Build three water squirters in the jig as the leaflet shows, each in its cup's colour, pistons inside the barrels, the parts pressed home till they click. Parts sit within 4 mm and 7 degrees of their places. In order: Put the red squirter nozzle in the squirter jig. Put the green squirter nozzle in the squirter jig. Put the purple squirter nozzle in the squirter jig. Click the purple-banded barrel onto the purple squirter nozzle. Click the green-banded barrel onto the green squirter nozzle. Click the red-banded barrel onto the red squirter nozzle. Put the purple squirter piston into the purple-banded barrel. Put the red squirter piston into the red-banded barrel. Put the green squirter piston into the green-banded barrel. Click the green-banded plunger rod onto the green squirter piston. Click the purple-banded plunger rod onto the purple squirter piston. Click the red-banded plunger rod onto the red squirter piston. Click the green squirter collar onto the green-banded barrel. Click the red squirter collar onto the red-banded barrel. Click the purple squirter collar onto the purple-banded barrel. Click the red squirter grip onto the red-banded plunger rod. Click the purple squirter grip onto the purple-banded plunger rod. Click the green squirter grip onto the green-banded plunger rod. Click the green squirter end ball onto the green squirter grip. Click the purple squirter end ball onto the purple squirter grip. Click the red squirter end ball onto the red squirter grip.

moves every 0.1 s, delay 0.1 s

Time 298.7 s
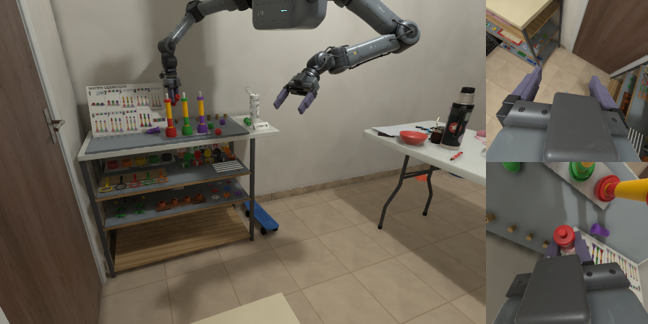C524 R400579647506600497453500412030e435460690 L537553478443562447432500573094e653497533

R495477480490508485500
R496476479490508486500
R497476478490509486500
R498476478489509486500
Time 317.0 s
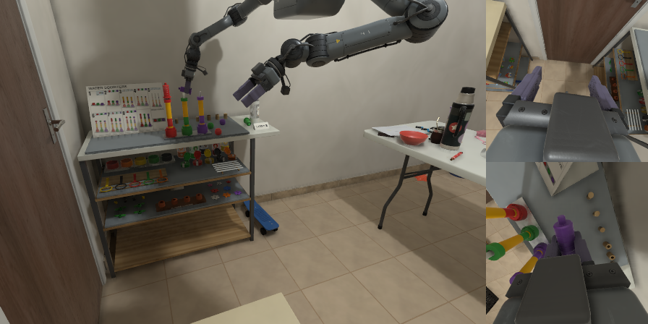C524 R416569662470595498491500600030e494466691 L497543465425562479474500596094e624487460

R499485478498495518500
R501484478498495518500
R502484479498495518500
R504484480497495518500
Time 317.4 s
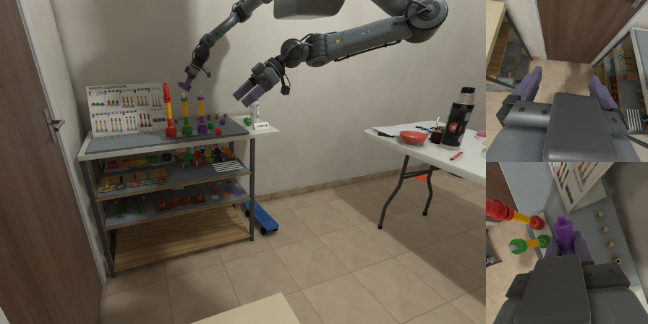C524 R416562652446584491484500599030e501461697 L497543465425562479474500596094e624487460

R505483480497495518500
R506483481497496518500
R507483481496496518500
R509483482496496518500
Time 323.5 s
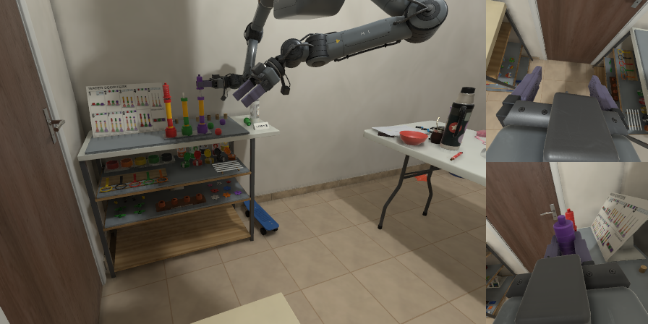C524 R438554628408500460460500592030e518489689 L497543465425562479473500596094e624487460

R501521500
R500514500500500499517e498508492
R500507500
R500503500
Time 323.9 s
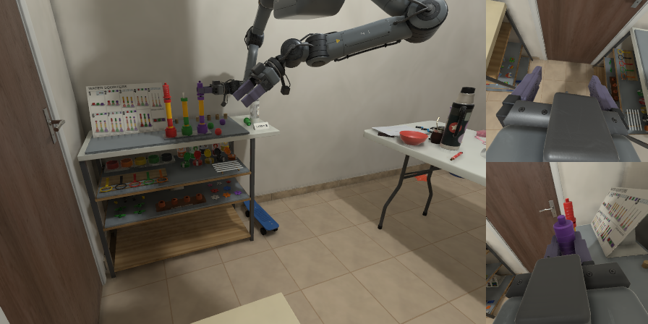C524 R438561628408500460460500592030e519495684 L497543465425562479473500596094e624487460

hold
hold
hold
hold
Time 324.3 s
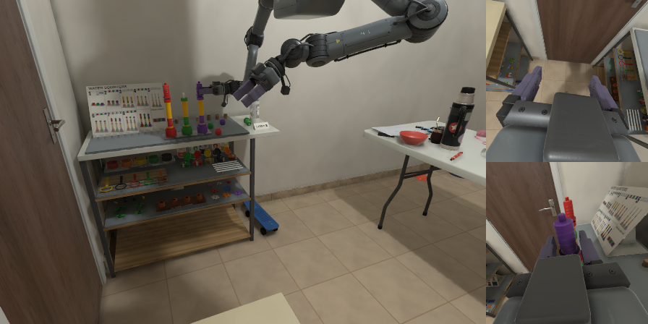C524 R439562628408500460460500592047e519496683 L497543465425562479473500596094e624487460

hold
hold
hold
hold
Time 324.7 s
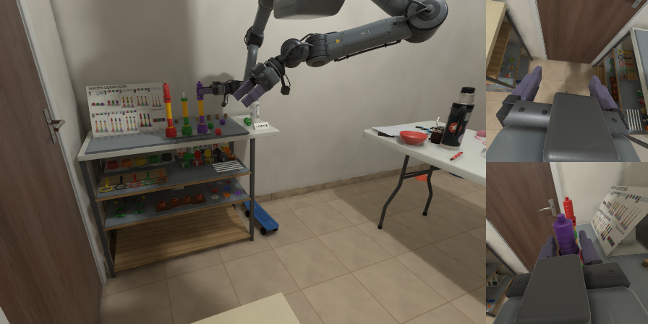C524 R439562628408501460460500592047e519495683 L497543465425562479473500596094e624487460

R500493500
R500485500
R500474500
R500466500500500500540
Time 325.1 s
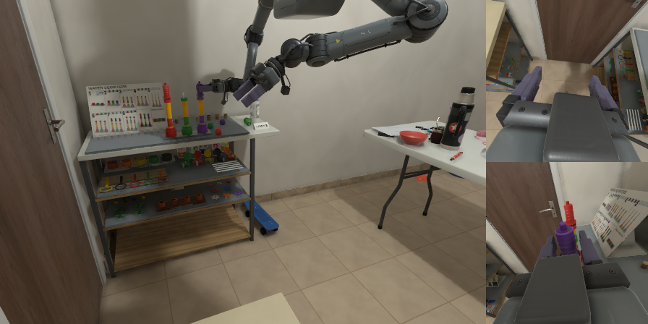C524 R439557628408501460460500592047e519493686 L497543465425562479474500596094e624487460

R501463501500500500540
R503467501500499500540
R510482506500495499540
R518497511501490498500
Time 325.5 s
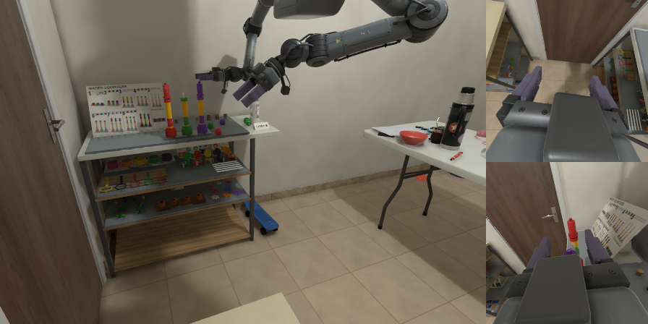C524 R440542629409501459459500591075e517481694 L497543465425562479474500596094e624487460

R524510512503483495500
R526518511504476493500
R526521510505472492500
R525521509506471492500
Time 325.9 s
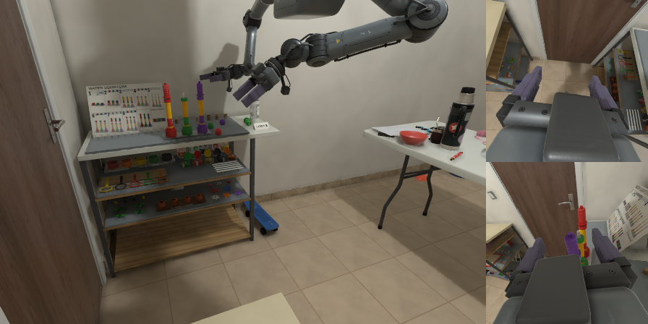C524 R450548634425511435434500575094e517470699 L497543465425562479474500596094e624487460

R524520509507471493500
R524520510508471493500
R524520511509471494500
R525521512509471496500
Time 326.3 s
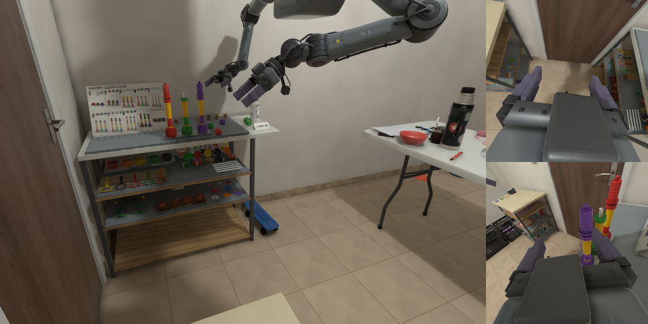C524 R461556639462526411408502540094e514463701 L497543465425562479473500596094e624487460

R526521512509471497500
R525520512510471497500
R523519513510472498500
R523518513510473500500
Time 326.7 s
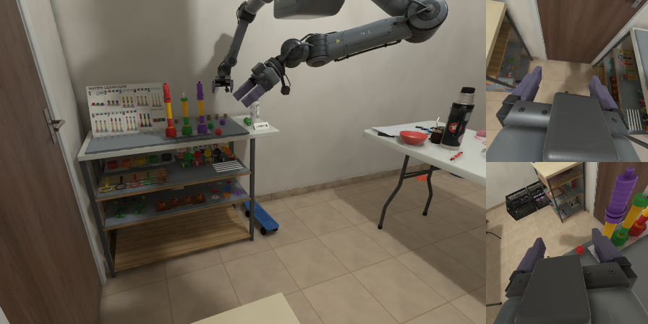C524 R472565645503540408400504498094e508461700 L497543465425562479473500596094e624487460

R524519514510472501500
R524520515510470501500e459503478
R523520516510469503500
R521520518510469504500
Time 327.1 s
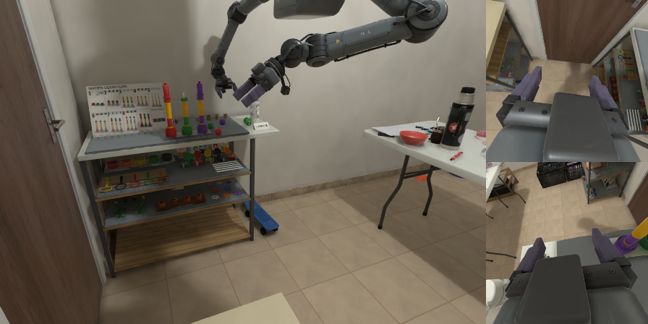C524 R483574652538552424409505458094e495462693 L497543465425562479473500596094e624487460

R522521519510469505500e474509478
R521521519509470506500e484511483
R522521519508469506500e490511486
R521521520507469507500e495510491
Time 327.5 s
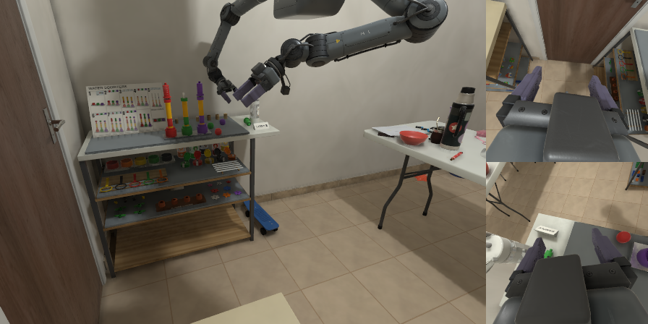C524 R492582661561565454436507424094e484465684 L497543465425562479473500596094e624487460

R520520519506469508500e499507496
R519520519506469509500e502505499
R517520518505470510500e503503501
R517520519503471510500e506504503
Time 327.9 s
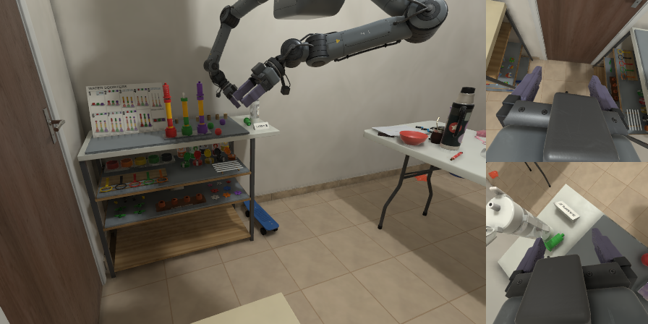C524 R500591670565576491476508403094e483468682 L497543465425562479473500596094e624487460

R518522520502472509500e508506503
R520524521501473509500e508508503
R518523517501480507500e511511503
R515520514500490504500
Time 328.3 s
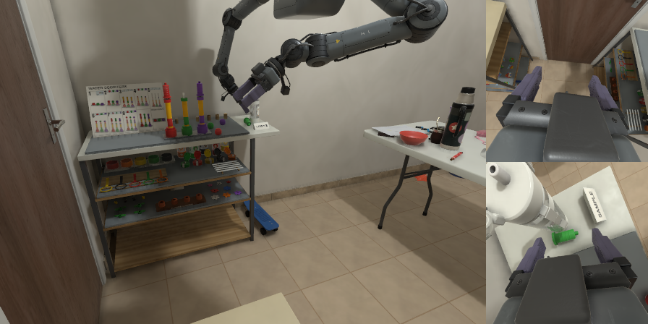C524 R508601679552584517516509402094e486471683 L497543465425562479473500596094e624487460

R509516508500496502500
R503513503
R500508499
hold
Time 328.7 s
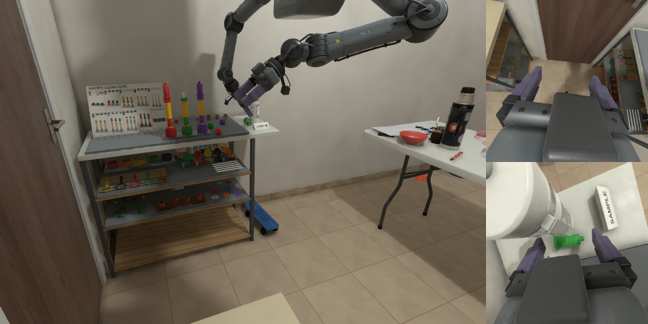C524 R511608682549585520522510403094e489476682 L497543465425562479473500596094e624487460

R499500500
hold
hold
hold
R500506500
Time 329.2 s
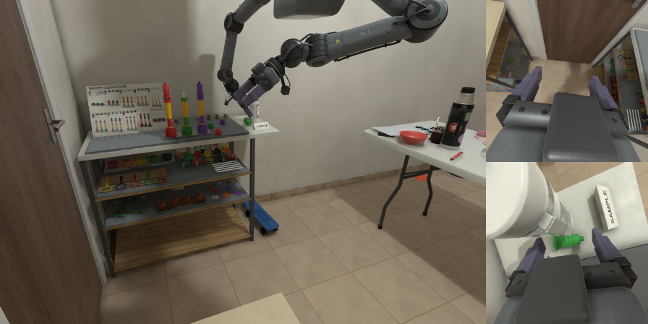C524 R511608682549585520522510403094e489476681 L497543465425562479473500596094e624487460

R501512501499500499500
R501516501
R500518502
R499520501
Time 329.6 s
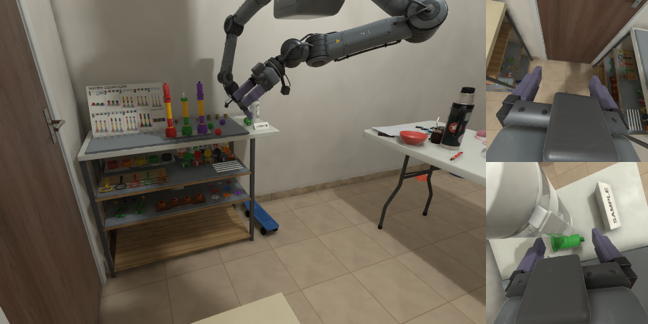C524 R512613683550585519522509403094e489480678 L497543465425562479473500596094e624487460

R500519501
R500516501
R500512502500500501460
R499507501500500500460
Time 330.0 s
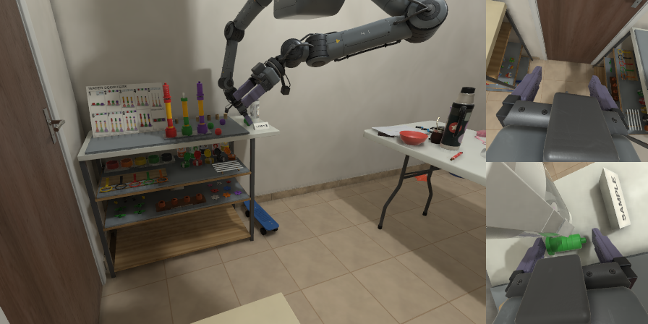C524 R511621683550585519522509403094e489488673 L497543465425562479473500596094e624487460

R500503501501500500460
R500501500500500500460
R500500500500500500460
R500501500500500500490
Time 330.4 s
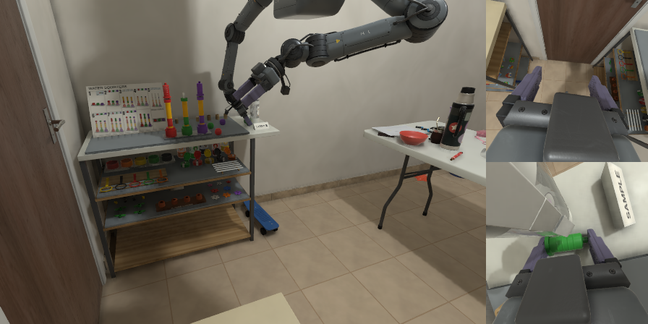C524 R511623683550585519522509403076e490490671 L496543465425562479473500596094e624487460

R500501500500500500490
R500501500500500500490
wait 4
R497494498
R493488497
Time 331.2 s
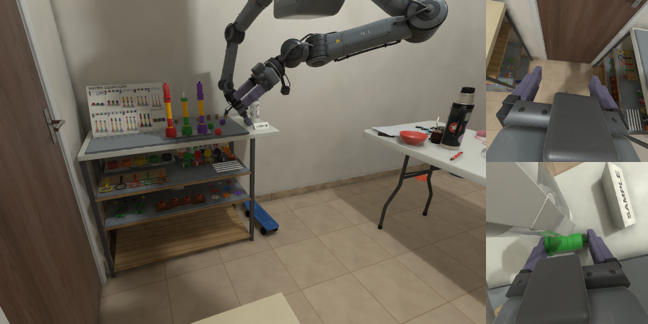C524 R511623684550585519522509403076e490490671 L497543465425562479473500596094e624487460

R488481497
R487477496
R488477496
R491479496499500501500
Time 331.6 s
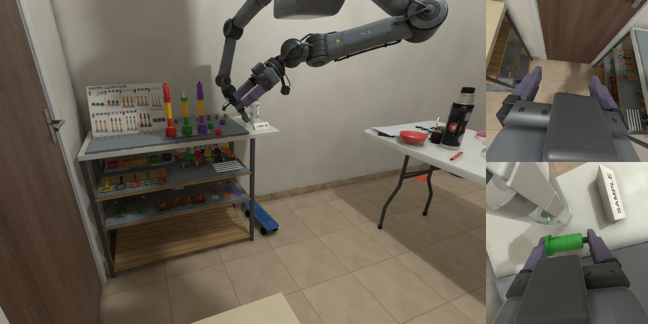C524 R507615682549585519522509403076e487483675 L497543465425562479474500596094e624487460

R491480492498500505500
R487482487497499509500
R480490478495499513500
R473499471494499516500
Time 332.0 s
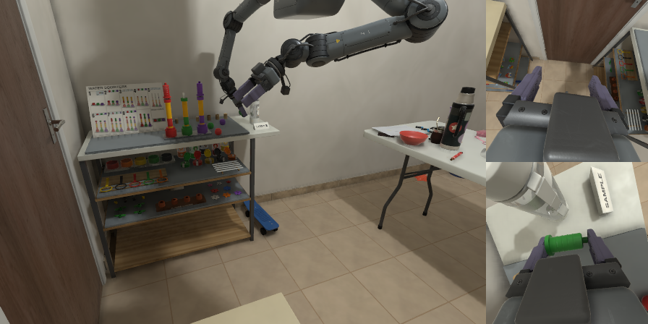C524 R502606678543589517522508403076e488473683 L497543465425562479474500596094e624487460

R470503468494499517500
R470504467493499517500
R471506469493500517500
R474509472494500516500e499504498
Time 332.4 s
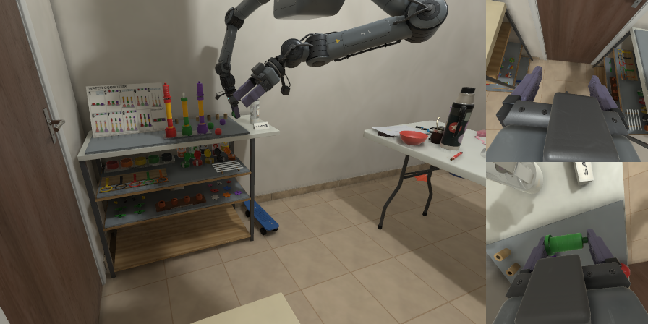C524 R490607664519598508522504403076e490470686 L497543465425562479473500596094e624487460

R481517480495500513500
R489522489497500508500
R497520496499500504500
R499514499
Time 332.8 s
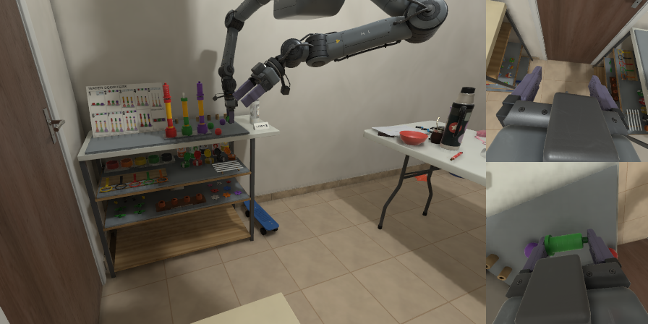C524 R482613654501600500522500402076e490474684 L497543465425562479473500596094e624487460

R500507500
hold
hold
R500500500
hold
